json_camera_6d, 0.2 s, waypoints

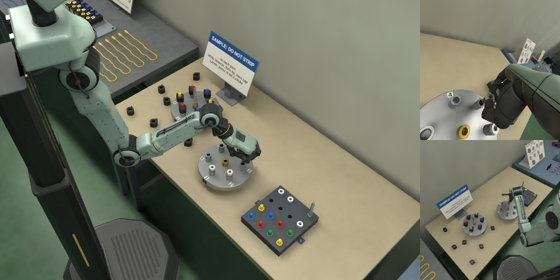R 131 70 1697, 3 66 75, 97 15 -17, 7, tips 23 37 128, 24 73 130, 8 54 76, -13 51 67. Base. Camera 2328, 0 -66 -75
{"arm": {"position": [0.131, 0.070, 1.697], "rotation": [0.221, -0.738, 0.638, 0.975, 0.149, -0.165], "gripper": 0.007, "thumb": [0.023, 0.037, 0.128], "index": [0.024, 0.073, 0.130], "middle": [0.008, 0.054, 0.076], "ring": [-0.013, 0.051, 0.067]}, "base": [0.000, 0.000, 0.000]}

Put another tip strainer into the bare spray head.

{"arm": {"position": [0.131, 0.075, 1.704], "rotation": [0.226, -0.736, 0.639, 0.974, 0.160, -0.160], "gripper": 0.000, "thumb": [0.023, 0.041, 0.126], "index": [0.025, 0.068, 0.128], "middle": [0.008, 0.055, 0.076], "ring": [-0.013, 0.050, 0.068]}, "base": [0.000, 0.000, -0.001]}
